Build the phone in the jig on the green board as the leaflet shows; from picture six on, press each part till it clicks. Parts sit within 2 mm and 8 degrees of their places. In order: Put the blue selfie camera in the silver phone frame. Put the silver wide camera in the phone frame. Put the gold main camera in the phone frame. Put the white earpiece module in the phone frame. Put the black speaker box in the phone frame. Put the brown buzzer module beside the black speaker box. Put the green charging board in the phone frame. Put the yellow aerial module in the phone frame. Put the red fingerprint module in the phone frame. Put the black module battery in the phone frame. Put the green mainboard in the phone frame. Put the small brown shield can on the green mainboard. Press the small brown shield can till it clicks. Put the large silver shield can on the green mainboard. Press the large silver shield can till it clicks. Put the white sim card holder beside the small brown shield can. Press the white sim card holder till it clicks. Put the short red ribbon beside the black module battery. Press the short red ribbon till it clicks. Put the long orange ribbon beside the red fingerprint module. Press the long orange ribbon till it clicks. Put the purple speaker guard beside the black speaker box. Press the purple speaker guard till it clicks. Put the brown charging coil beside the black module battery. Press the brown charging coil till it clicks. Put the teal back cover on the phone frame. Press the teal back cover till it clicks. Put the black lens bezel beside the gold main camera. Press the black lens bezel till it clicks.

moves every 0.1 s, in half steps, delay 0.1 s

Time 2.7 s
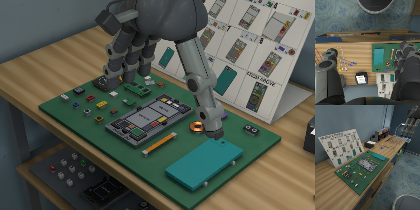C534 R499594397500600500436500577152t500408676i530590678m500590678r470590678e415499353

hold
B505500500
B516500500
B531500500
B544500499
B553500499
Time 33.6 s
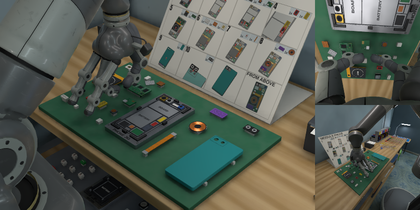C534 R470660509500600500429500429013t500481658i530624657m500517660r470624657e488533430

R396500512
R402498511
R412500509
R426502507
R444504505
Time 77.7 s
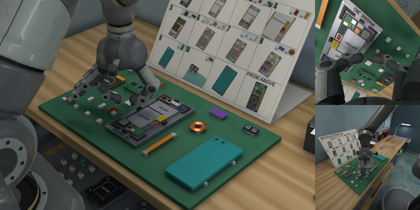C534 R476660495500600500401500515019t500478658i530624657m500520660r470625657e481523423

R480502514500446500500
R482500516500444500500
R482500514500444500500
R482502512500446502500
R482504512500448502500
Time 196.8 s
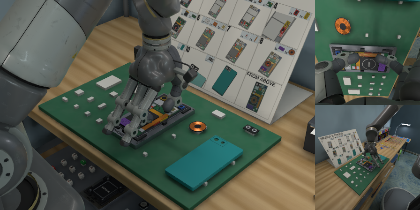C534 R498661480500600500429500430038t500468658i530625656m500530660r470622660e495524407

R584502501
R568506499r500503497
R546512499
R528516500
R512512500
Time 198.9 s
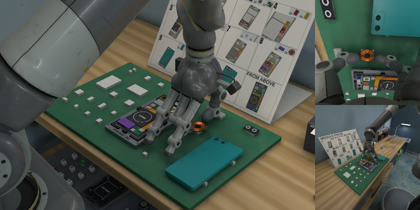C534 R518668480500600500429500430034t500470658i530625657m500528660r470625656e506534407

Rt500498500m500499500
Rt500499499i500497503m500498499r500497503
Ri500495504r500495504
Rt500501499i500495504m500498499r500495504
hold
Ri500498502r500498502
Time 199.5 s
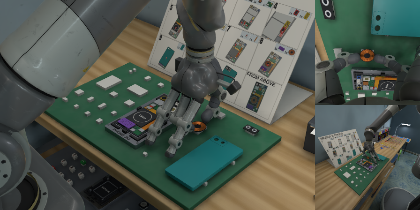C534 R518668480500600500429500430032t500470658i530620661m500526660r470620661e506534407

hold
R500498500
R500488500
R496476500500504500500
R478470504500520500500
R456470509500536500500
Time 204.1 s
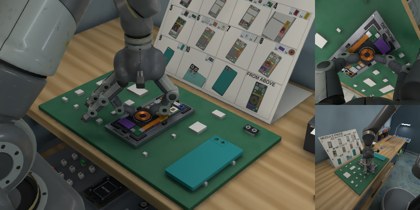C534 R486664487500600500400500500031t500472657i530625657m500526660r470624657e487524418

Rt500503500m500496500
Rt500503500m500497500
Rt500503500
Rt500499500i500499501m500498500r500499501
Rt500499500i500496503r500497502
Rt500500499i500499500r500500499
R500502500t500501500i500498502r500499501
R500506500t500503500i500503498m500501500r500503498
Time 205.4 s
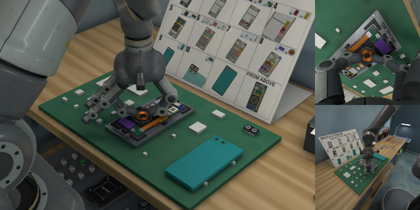C534 R486665487500600500400500500021t500477657i530625657m500521659r470625657e487524419

R500518498t500500501i500498501m500499501r500498501
R498522498t500500501i500497502r500497502
R498524498i500497502r500497502
R498524500i500496503r500496503
hold
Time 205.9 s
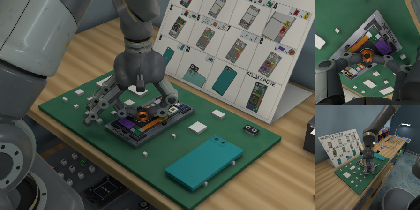C534 R486666487501600501400501500021t500476656i530622659m500521658r470622659e487525419

hold
R500508498e510506498
R500492498
R500484498t500500501i500499501m500501501r500499501
R500476500t500499501m500501501
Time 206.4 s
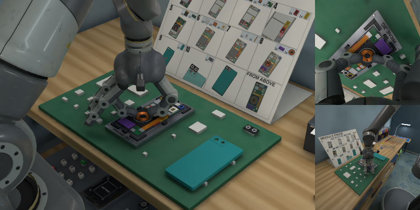C534 R486665487500600500400500500021t500476657i530619661m500520659r470619661e488525418

R504472496500504500500t500493507i500501500m500508506r500501500
R510470490500510502500t500479515i500504497m500521514r500504497
R522472478500518502500t500470516i500506495m500530516r500506495
R532478468500524500500t500474511m500526511
R543488457500528500500m500515505
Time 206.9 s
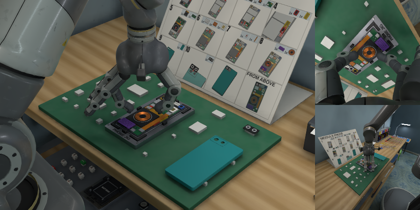C534 R490657483500600500401500510067t500455673i530623659m500545675r470623659e486519411

R549496451500530502500
R555498447500530502500
R555500445500530502500t500500499
R555500445500532500500
R553500447500532500500t500499500
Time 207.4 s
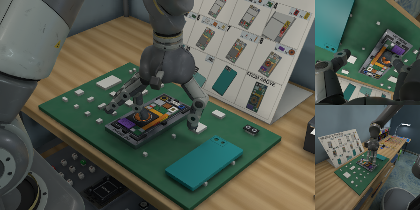C534 R502656471499600501406498535088t500443676i530624657m500555678r470624657e486516403

R551500449500532500500
R549500453500530500500
R543502457500528502500
R537502461500528502500
R532502468500522500500
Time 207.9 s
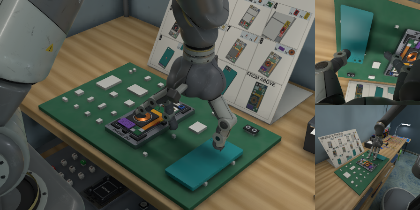C534 R516656458498600502421497561089t500443676i530624657m500555678r470624657e488515396

R526504474498516500500
R518510482498510500500
R510512492
R504508496
hold
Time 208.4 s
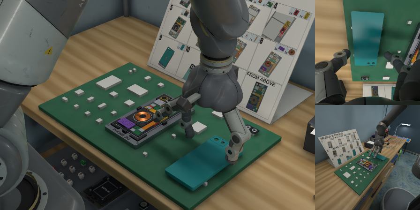C534 R522658451498600502430497572089t500443676i530624657m500555678r470624657e489515394

hold
hold
R500516500
R500532500
R500530500
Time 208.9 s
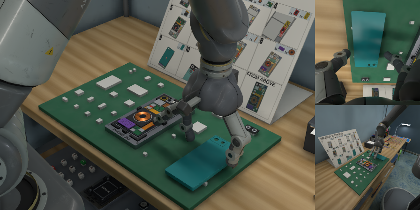C534 R522661451498600501430498571089t500443676i530625657m500555678r470624657e490516394

R500520500
R500510500
R500506500
hold
hold
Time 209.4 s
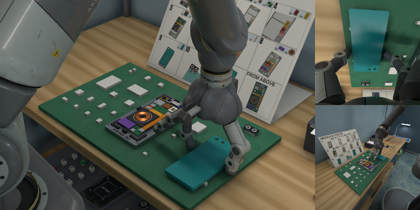C534 R522665451498600501430498571089t500443676i530624657m500555678r470624657e493519396

Rt500504500m500496500
Rt500505500m500495500
Rm500495500
Rt500505500m500495500
Rt500505500m500495499
Rt500505499m500495497
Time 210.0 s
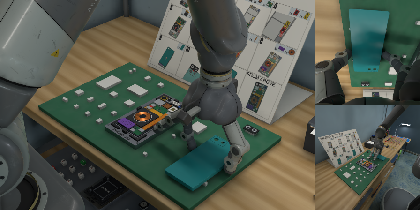C534 R522665451498600501430498571079t500447676i530624657m500550678r470624657e493519396

Rt500501500m500499499
Rt500503500i500498502m500495501r500498502
Rt500504500i500493506m500492501r500493506
hold
Rt500506500i500492506m500491500r500492506
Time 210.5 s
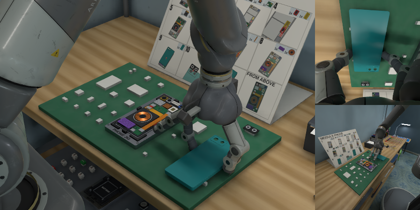C534 R522665451498600501430498571074t500449676i530622659m500547678r470622659e493519396

Ri500492506r500492506
Ri500492506r500492506
Ri500492505r500492505
R500492500i500493505r500493504
R498482502i500494503r500494503
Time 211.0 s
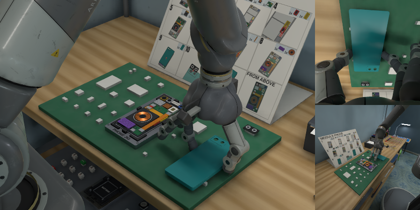C534 R522665451498600502430498571073t500450676i530610668m500547678r470610668e493519396

R492470510i500495503r500494503
R482466524m500491499r500494503
R471474544i500496502
R459486563
R449494577
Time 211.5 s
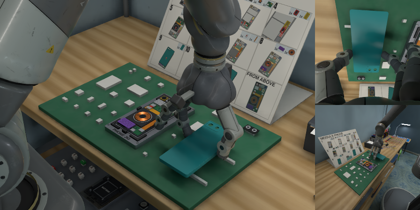C534 R518658457498600502430498571073t500450676i530603673m500547678r470601673e489516397

R443498583
R443500583
R445500581
R451500575
R457502565
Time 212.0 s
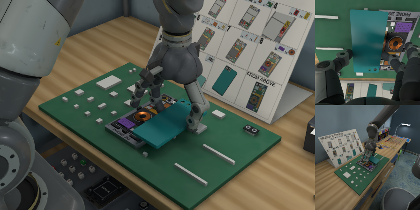C534 R504657479498600501430498571073t500450676i530600674m500547678r470600674e486519410

R465504553
R471506540
R482510524
R492514512
R498510502
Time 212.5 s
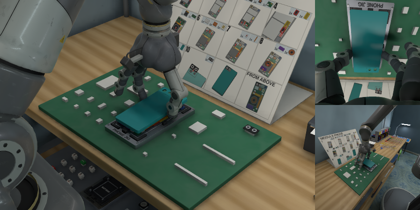C534 R495659492498600501430498571073t500450676i530600674m500547678r470600674e484523419

R500504500
hold
hold
R502502500496500504500
R502502500492500508500
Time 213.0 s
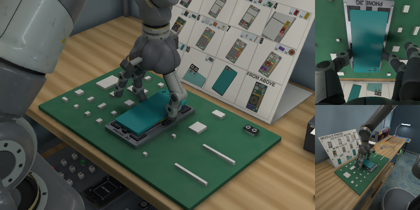C534 R495660492498600501430498571073t500450676i530600674m500547678r470600674e485524420

R502504500494500508500
R500504500
R500504500
R500506500
R500508500
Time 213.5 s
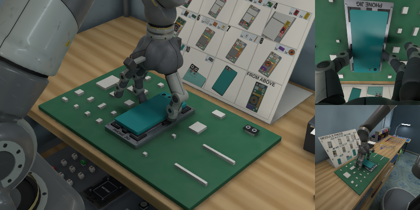C534 R495661492494600498430497571073t500450676i530600674m500547678r470600674e487526421

R500506498
hold
R500502500
hold
hold
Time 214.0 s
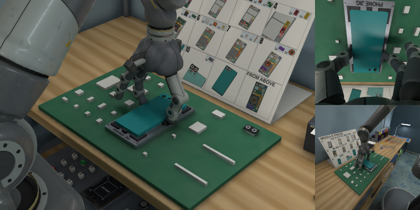C534 R495662492494600498430497571073t500450676i530600674m500547678r470600674e488527422

R500502500498500498500t500503500m500496500
Rt500501500m500500501
Rt500498500m500501500
Rt500497500m500503500
Rt500496500m500504500
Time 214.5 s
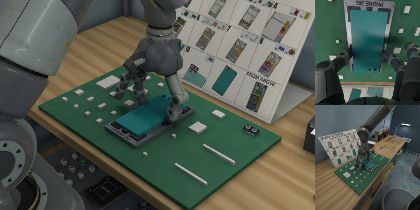C534 R495662492494600497430498572075t500449676i530600674m500547678r470600674e487527422

R500502500m500504500
Rt500497500m500505500
Rm500505500
Rt500499500m500505501
Rm500505501
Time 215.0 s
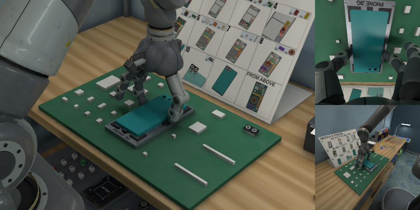C534 R495662492494600497430498572081t500445676i530600674m500550678r470600674e487527422

R498498500m500505501
R498492502
R500484502500500500500i500503498m500503500r500503498
R500478500t500501500i500513492m500499500r500513492
R494486492502500496500t500508497i500524483m500493499r500524484
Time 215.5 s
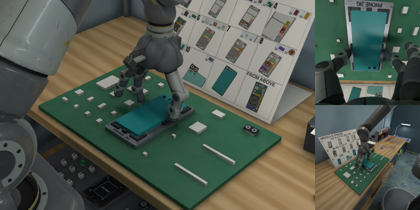C534 R495660492494600497430498572086t500445676i530602673m500554679r470601673e487526421

R480504482504500490500t500512492m500489495
R478510482506500490500t500512489m500489491r500512491
R488506490t500512485m500487483
R500508496t500511488m500488486
R502516500m500489491
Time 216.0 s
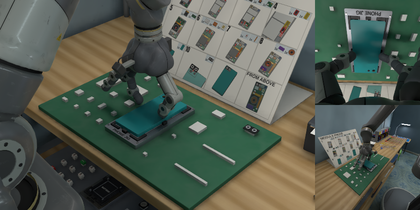C534 R491660489500600501430499572052t500461663i530624657m500536665r470625657e482522419

R500516500m500497498
R500508500t500502499m500496500
Rt500502501
Rt500494507i500499501m500496499r500499501
Rt500502501i500501500m500499499r500500499
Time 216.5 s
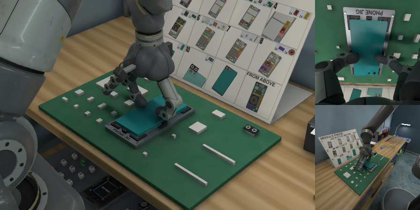C534 R492663489500600500430499572037t500468657i530624657m500528660r470625657e483523421

R500502500
R500508500
R500512500m500500501r500503497
R500512500r500503497
R500512500r500504496
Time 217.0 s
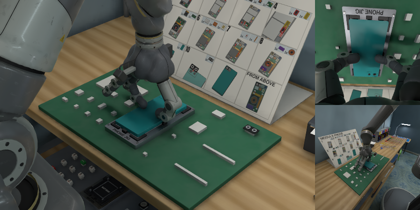C534 R492664489500600501430500572034t500470657i530625656m500528659r470620661e483524421

R500516500t500502500i500497502m500497500r500503497
R500520500i500493506m500495499r500499501
R500522500i500493506r500496503
R500526498i500492506m500497500r500495504
R500528500t500502501i500492506r500495503
